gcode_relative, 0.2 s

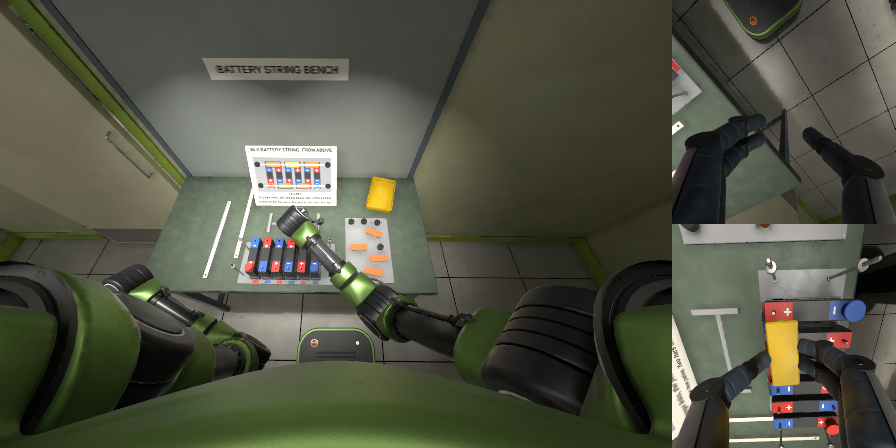R 499 126 1043, -2 -2 -100, -100 -5 2, 27, tips 0 -22 145, 12 22 146, -12 21 146. L 197 561 1052, 0 0 -100, -76 64 -1, 40, tips 0 29 146, 12 -28 147, -12 -28 147. Base. Head 0 60. Camera 100 2 1834, 50 0 -87, 0 -100 0

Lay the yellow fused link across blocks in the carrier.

T1 G91 G1 X8.8 Y48.7 Z-3.8 A0.2 B0.6 C-1.6 S11.9
T2 G91 G1 X0.1 Y0.3 Z-0.2 A0.0 B0.0 C0.0 S39.9
